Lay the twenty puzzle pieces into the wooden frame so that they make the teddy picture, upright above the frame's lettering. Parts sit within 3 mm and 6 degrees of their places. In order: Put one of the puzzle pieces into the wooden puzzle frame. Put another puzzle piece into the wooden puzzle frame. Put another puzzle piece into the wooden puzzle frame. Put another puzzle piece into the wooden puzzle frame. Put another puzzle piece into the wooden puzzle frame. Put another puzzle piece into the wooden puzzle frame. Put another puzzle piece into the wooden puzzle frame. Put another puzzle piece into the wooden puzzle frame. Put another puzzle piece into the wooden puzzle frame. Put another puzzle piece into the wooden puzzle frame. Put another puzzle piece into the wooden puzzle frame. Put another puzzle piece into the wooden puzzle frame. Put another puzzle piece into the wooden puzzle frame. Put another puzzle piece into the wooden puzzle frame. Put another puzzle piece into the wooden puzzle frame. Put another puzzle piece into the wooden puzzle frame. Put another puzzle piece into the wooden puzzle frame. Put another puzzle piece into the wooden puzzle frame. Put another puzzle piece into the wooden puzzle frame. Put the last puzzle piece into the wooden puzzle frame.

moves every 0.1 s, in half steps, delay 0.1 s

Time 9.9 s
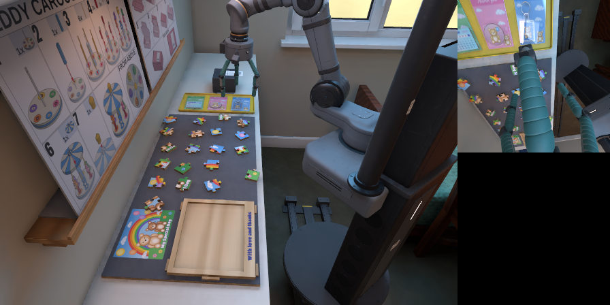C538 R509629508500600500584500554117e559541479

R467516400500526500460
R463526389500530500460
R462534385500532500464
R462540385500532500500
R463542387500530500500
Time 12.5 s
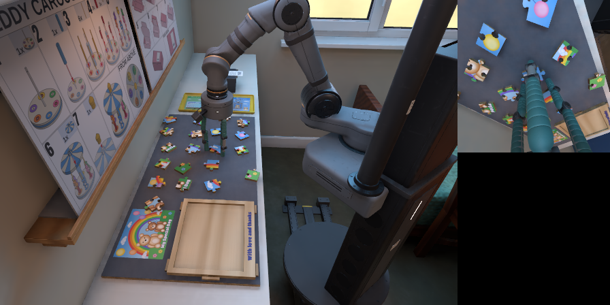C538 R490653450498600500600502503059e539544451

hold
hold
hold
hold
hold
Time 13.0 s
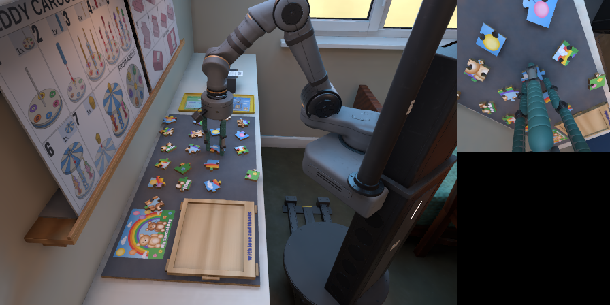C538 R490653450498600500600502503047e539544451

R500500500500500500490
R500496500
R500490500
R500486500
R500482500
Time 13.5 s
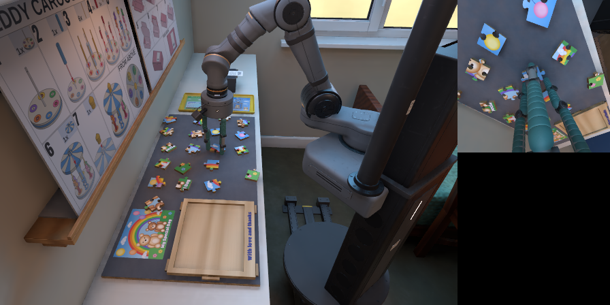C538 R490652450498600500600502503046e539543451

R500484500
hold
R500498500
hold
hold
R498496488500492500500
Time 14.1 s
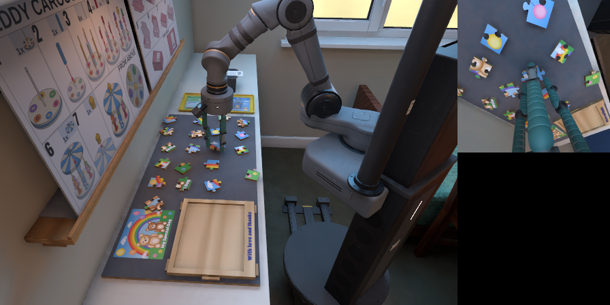C538 R490649450498600500600502503046e541542451

R494492475500482500500
R489490449500466498500
R485492423500448498500
R482496406502436500500
R480498396502428500500
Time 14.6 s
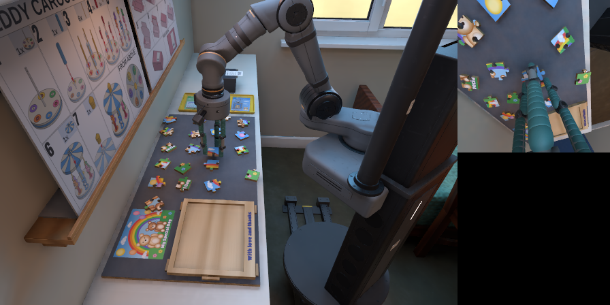C538 R488647437499600500594501534046e539543446

R480498392500426500500
R477500390498424500500
R477500390498424500500
R479500390500424500500
R480500392500426502500
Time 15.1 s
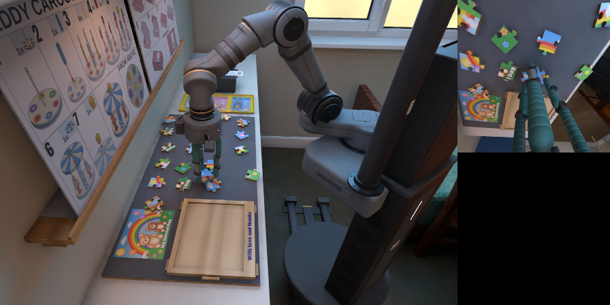C538 R483647407500600500549500587046e533547430

R480500392500426502500
R481500398500430500500
R480500406498436500500
R483502426498448502500
R489504447498462502500
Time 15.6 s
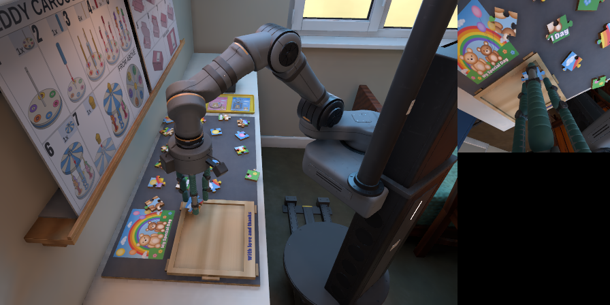C538 R478647380499600501485499599046e526555411

R493504469498478502500
R495506485500490500500
R499504494500496500500
R500502500
hold
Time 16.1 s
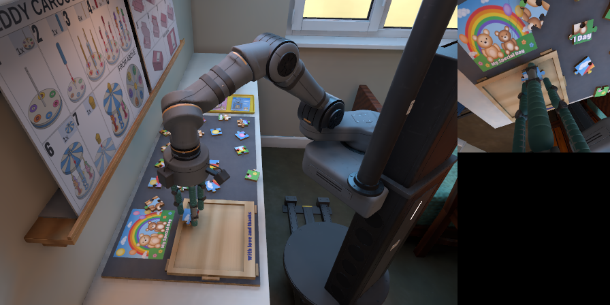C538 R477648373498600500470499595046e524558405

hold
hold
R500502498
R502504498498500498500
R502506498
R500506500498500498500
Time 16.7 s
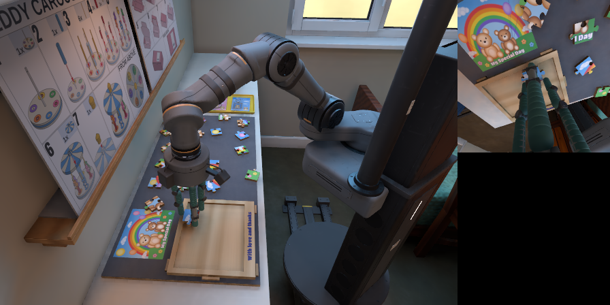C538 R477649373499600499470500596046e524558405

R500504498498500500500
R500502500
hold
hold
R500504500
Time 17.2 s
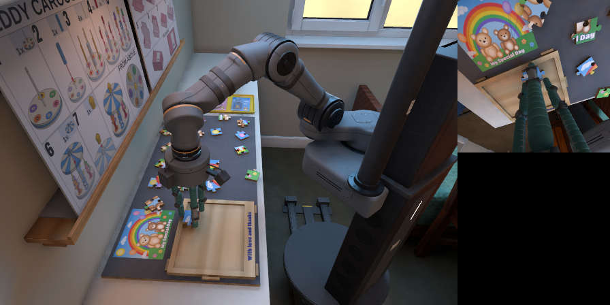C538 R477649373499600498470501596046e524558406

R500510500
hold
hold
hold
R500502500
R500504500500500500510
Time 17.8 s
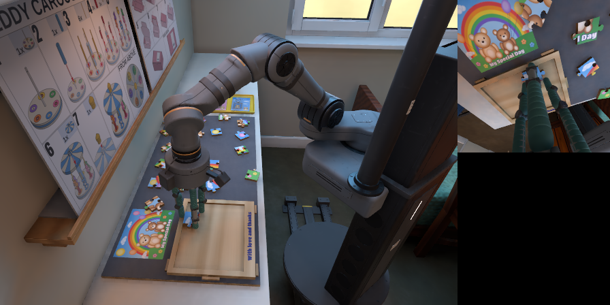C538 R477651373499600498470501596046e524559406

R500504500500500500509
hold
hold
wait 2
R500494500500500500503
R500488500
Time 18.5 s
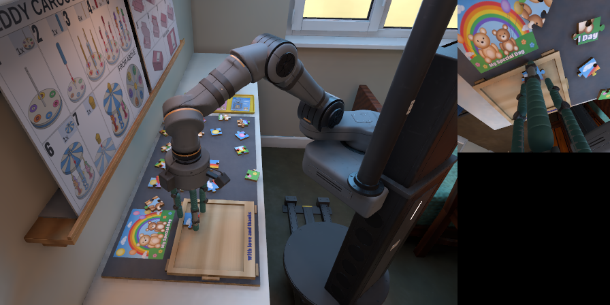C538 R477651373499600498470501596055e524559406

R502486510500506500500
R504486524500514500500
R509490551500528500500
R515494575500542498500
R518498594500554498500
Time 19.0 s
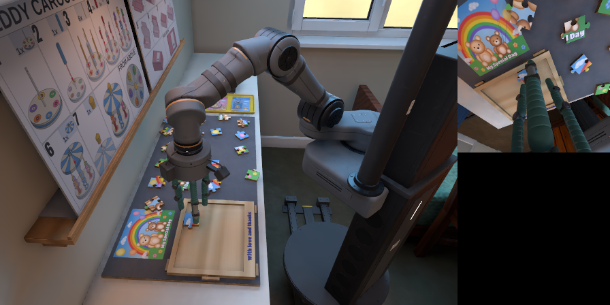C538 R478648379499600499482501598058e526556410

R520500604500560498500
R520500608502562498500
R520500608502562498500
R520500606502562498500
R519500602500560498500
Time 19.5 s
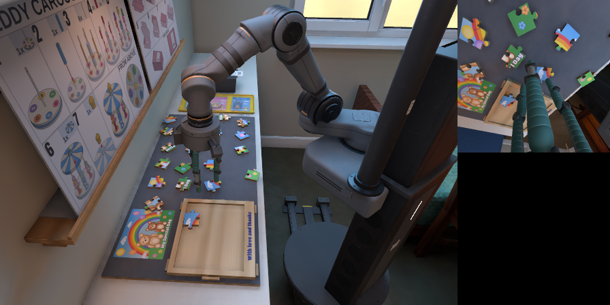C538 R482648407499600499536502593058e532548428

R517504588500552500500
R514508571502540500500
R510510547502528498500
R505512528502516498500
R502510514502508500500
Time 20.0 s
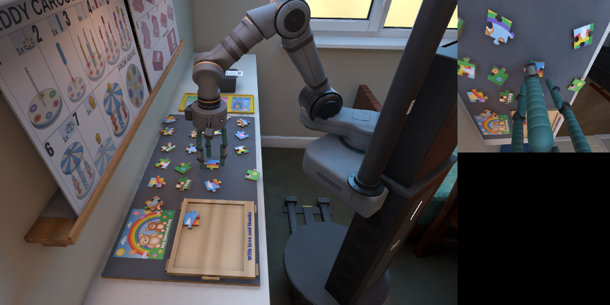C538 R486649429499600499573502569058e536545441

R501506504
R500502500500500500500
hold
hold
hold
R500504500
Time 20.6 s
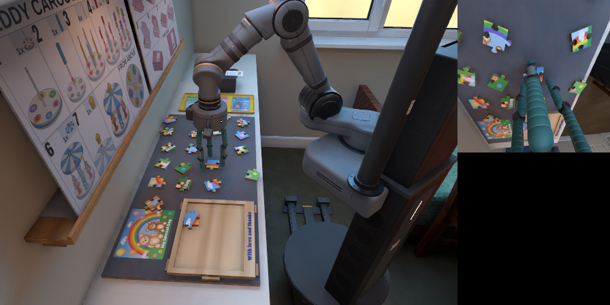C538 R487651430499600499575501566058e536545441

R500508500502500502500
R500510500
R500508498
R500504500
hold
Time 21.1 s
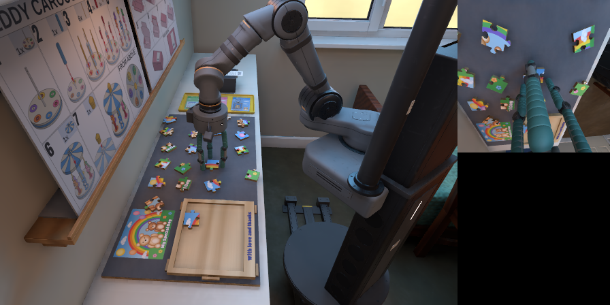C538 R487653430499600500575501566058e535546441

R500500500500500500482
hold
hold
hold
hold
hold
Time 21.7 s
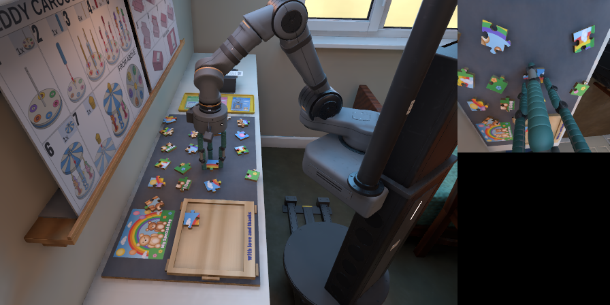C538 R487653430499600500575501566047e535546441

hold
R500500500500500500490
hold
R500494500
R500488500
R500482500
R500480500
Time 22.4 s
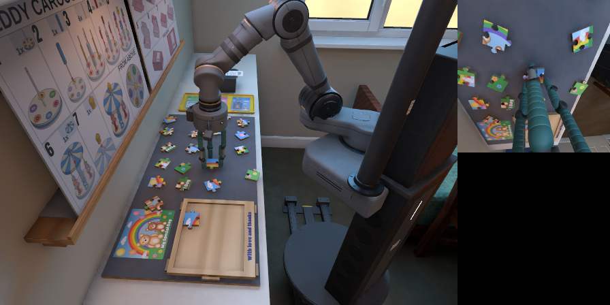C538 R487651430499600500575501566046e536545441

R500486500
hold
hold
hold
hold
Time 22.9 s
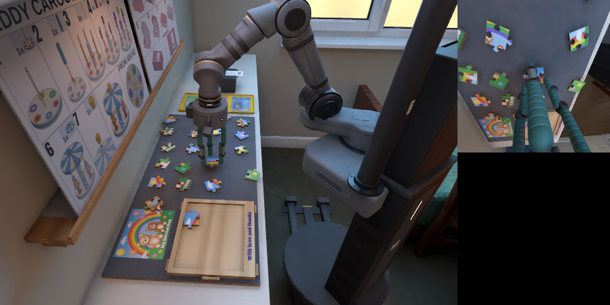C538 R487649430499600500575501566047e537545441

R500506500
R500510500
R500510500
R500508502500500500513
hold
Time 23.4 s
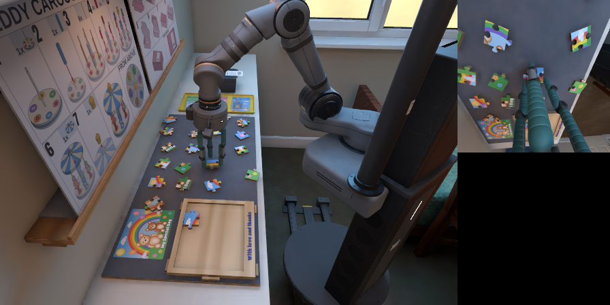C538 R487651430499600500575501566047e536545441

hold
hold
hold
hold
R501502496498492500500
R501504494498488500500
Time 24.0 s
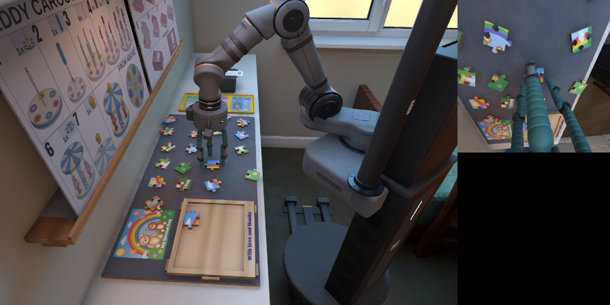C538 R487651430499600500575501567059e536545441

R501506496498492500500
R502508498
R500508500
hold
R500502500
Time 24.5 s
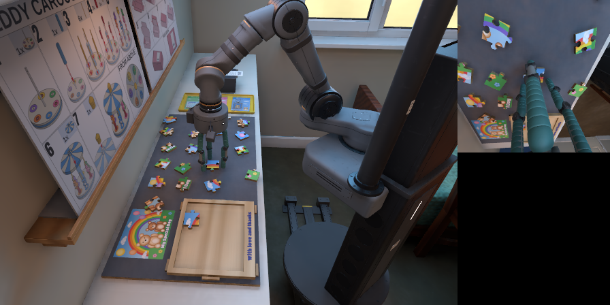C538 R487653429499600499571502570059e535546441

R500502500500500500482
hold
R500500500
hold
hold
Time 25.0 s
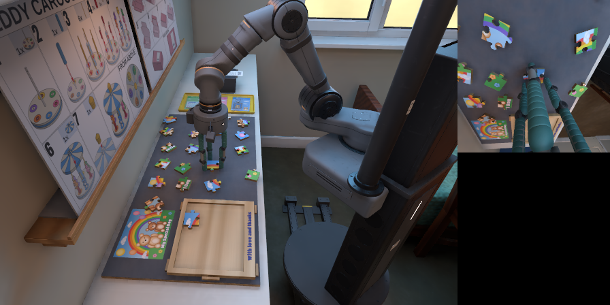C538 R487653429499600499571502570047e535546441

hold
hold
R500500500500500500490
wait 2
R500498500
R500494500
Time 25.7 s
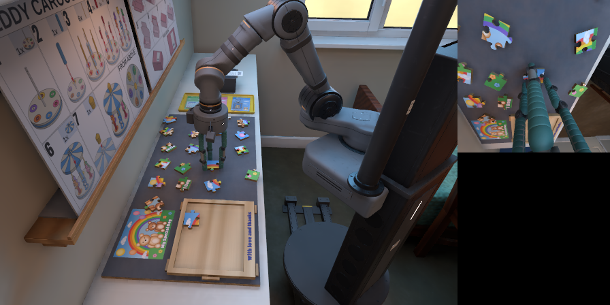C538 R487653429499600499571502570046e535546441

R500488500
R500482500
R500480500
R500488500
R500496500
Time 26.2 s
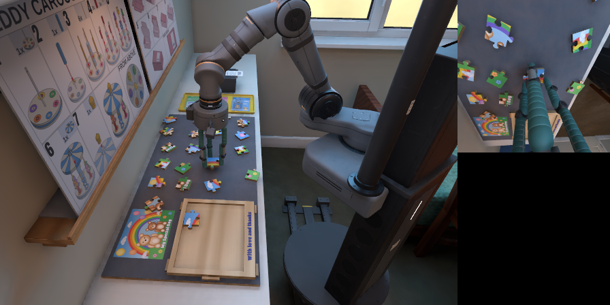C538 R487649430498600499571502570046e537545442

hold
hold
R498496490500492500500
R496494474500482500500
R491492447502466500500
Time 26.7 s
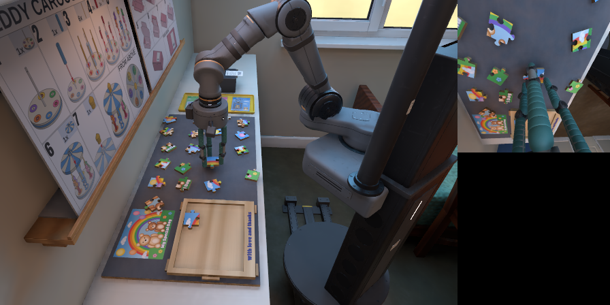C538 R487648428499600499568502573046e537544441

R487492421502450500500
R483494399500436500500
R481498390500428500500
R481500388500426502500
R481500386498426502500
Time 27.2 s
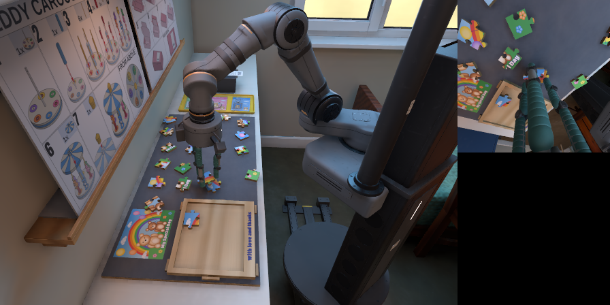C538 R483647404500600500519500598046e532548428

R481500386498426500500
R481500388500426500500
R480500394500430502500
R483500401498436502500
R487502423498450502500
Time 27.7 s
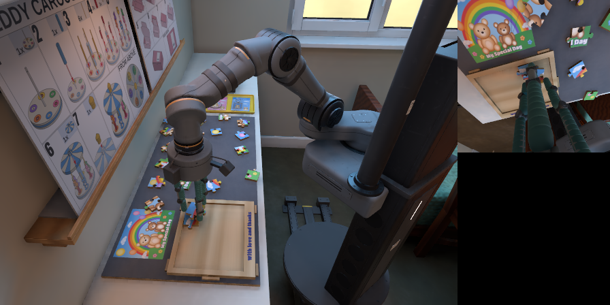C538 R478647373500600500453500588046e526557408

R490506443498462502500
R494508466498476500500
R497508484498490500500
R497506496
R498504500500500500500
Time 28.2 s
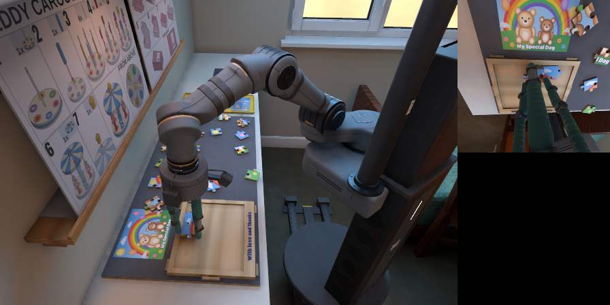C538 R477648362499600499432500574046e523563398

R500502500
hold
R500500500
hold
hold
R500500500500502500500
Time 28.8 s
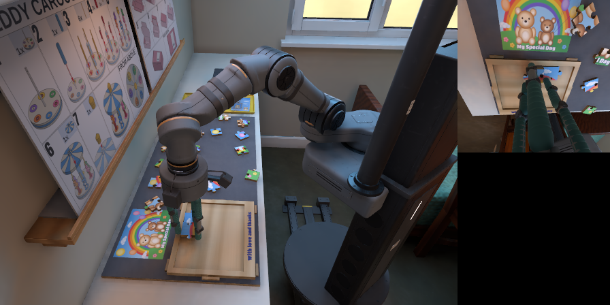C538 R477649362499600499432500574046e523563398

R500500500500504498500
R498502500500506498500
R498502500500506498500
R500502500
hold
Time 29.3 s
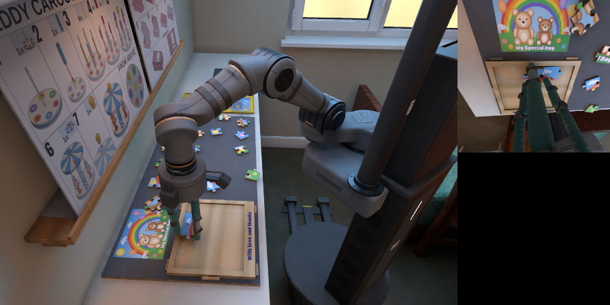C538 R476649362501600499436501576046e522564398

hold
R502500500500494500500
R502500500500490500500
R502504500500492500500
R500506500
R500506500
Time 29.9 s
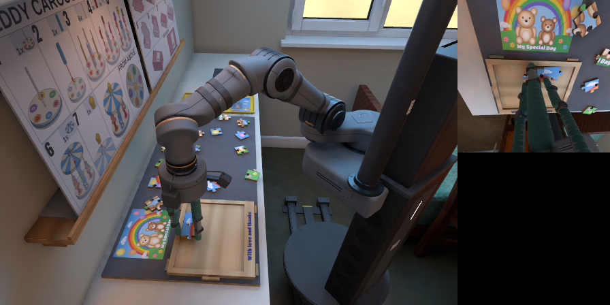C538 R477649362501600499432501573046e522564398

hold
hold
hold
R498500500500502500500
R496500501500506502500
R496500501502506502500
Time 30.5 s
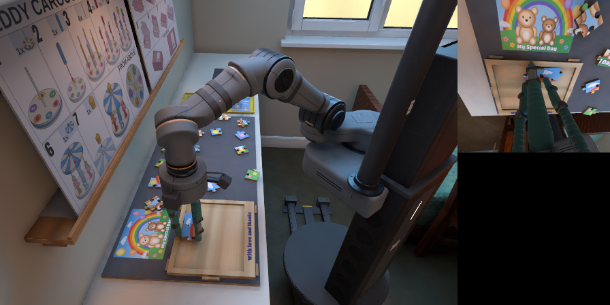C538 R476650362501600499432501573046e522564397

R498500500502506502500
hold
hold
hold
hold
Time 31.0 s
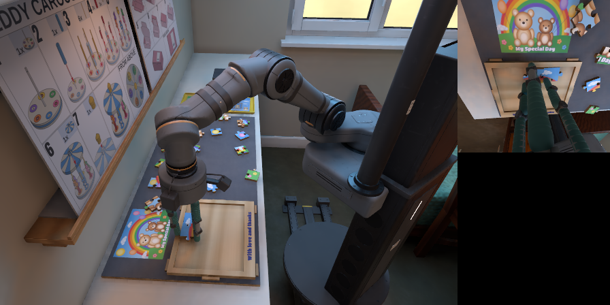C538 R476650362499600500435500576046e522564397

R500502500500498502510
hold
hold
hold
hold
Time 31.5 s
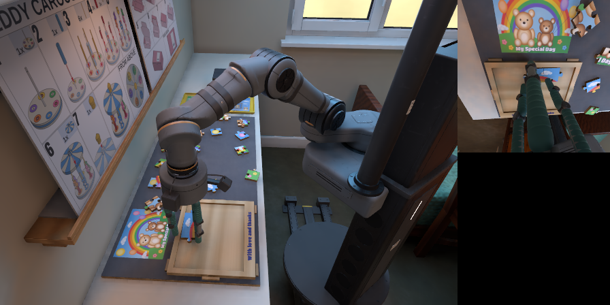C538 R476651362499600500434499576056e522564397

hold
R500496500500500500503
R500492502
R502488510
R508490525
R517492554500498500500
R528496580
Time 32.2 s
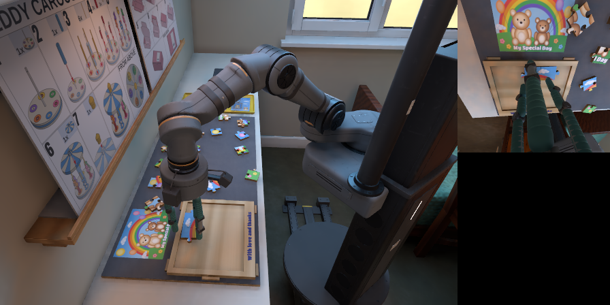C538 R477649365498600500434499576059e524562399

R535498601500496498500
R541498611500496498500
R542498615500496498500
R542500617500496498500
R540500615500496498500
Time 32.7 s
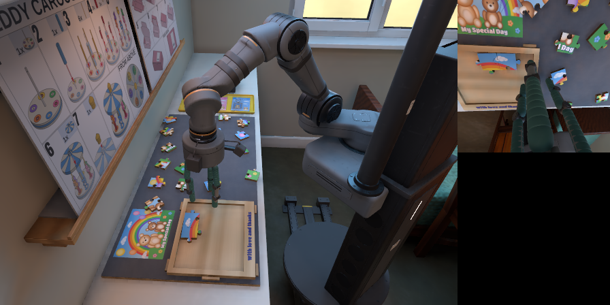C538 R486648391498600499432499573059e532550421

R540500615500496498500
R542500615502496498500
R542500615502496498500
R540500615
R539500613500498498500
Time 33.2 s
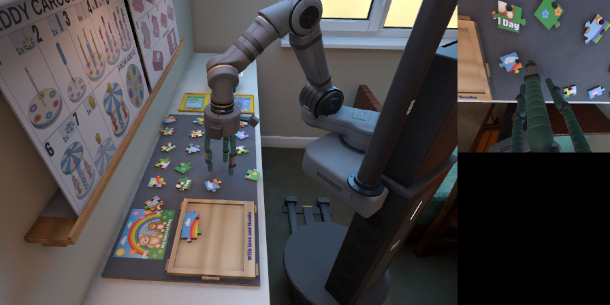C538 R496648423498600499429500570059e544543442

R540500615502496498500
R540500615502496498500
R539500613502496498500
R539500609500496500500
R534502594
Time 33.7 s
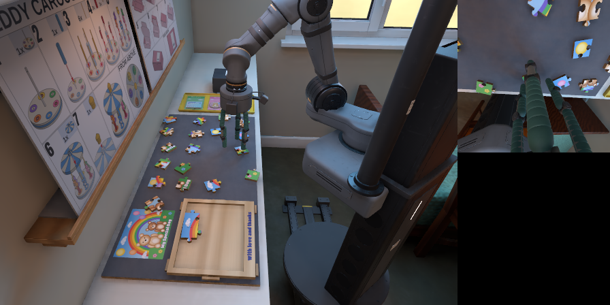C538 R507648455499600499427500568059e555540460

R527506575502498500500
R517510552
R509510531
R504506513
R501504504
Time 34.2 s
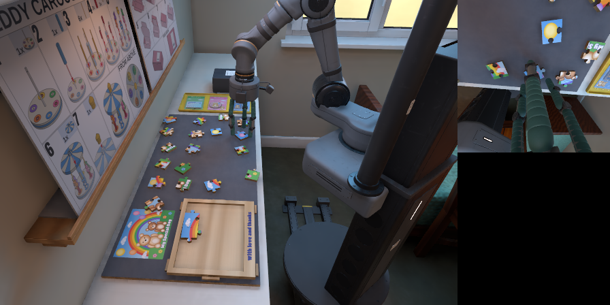C538 R513650473499600499425500566059e560540469

hold
hold
hold
R500506500500500498500
R498512500
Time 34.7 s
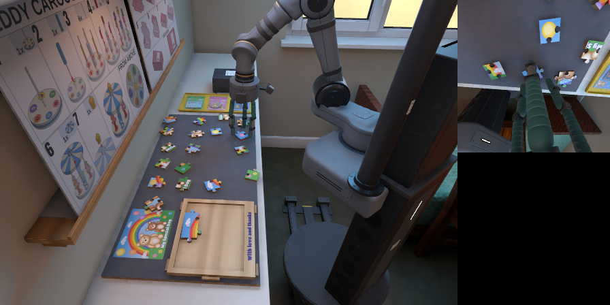C538 R513650474499600499425500567059e560540469

R498512500
R500508500
R500504500
R500502500
hold
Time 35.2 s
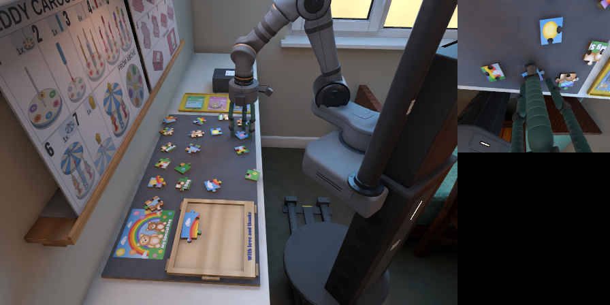C538 R513653474500600499425501567059e557541469

R500500500500500500482
hold
hold
hold
hold
hold
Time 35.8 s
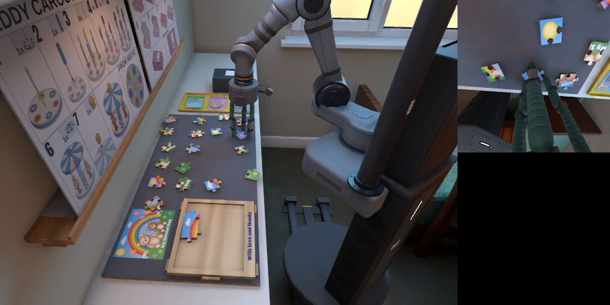C538 R513653474500600499425501567047e557541469

hold
R500500500500500500490
R500498500
R500492500
R500484500
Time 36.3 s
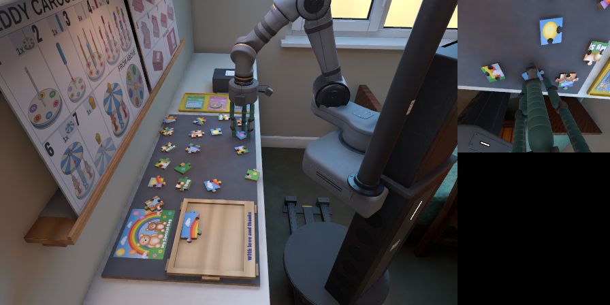C538 R513652474500600499425501567046e557541469

R500480500
R500484500
R500492500
hold
hold
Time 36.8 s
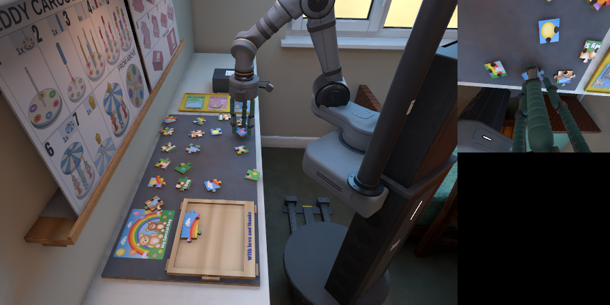C538 R513649474500600499425501567046e560540469

R496498489500508500500
R489494473500518500500
R477492447500536500500
R467492423500554500500
R461494403500566498500
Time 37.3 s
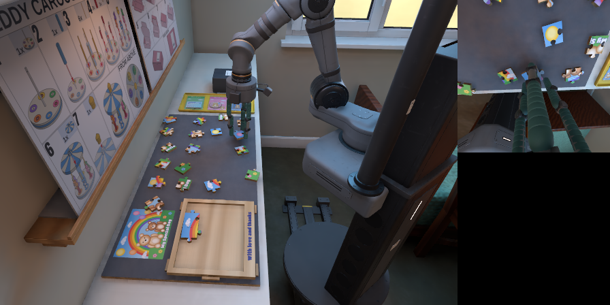C538 R510648465500600499440501580046e558540465

R455496392500574500500
R453500388500578500500
R455500388500580500500
R455500388500580500500
R455500388500580500500
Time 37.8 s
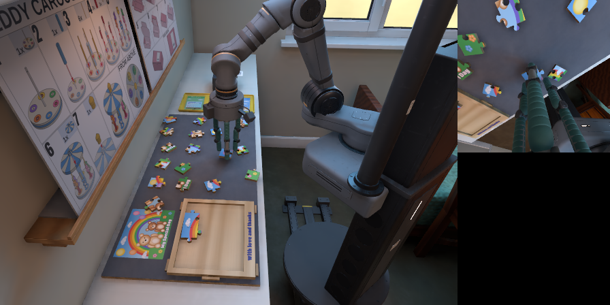C538 R498647436501600500507500600046e547541449

R455500388500580502500
R453500388500580502500
R453500388500580502500
R455500388500580502500
R458500396500574502500
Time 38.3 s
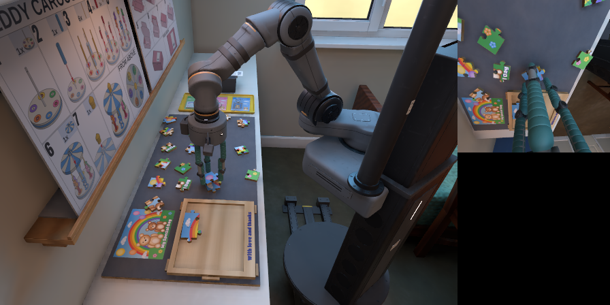C538 R486647405501600500574500567046e534546428

R460500405498568502500
R467502423498556502500
R476504443498540502500
R486506468498524502500
R493506485500512500500
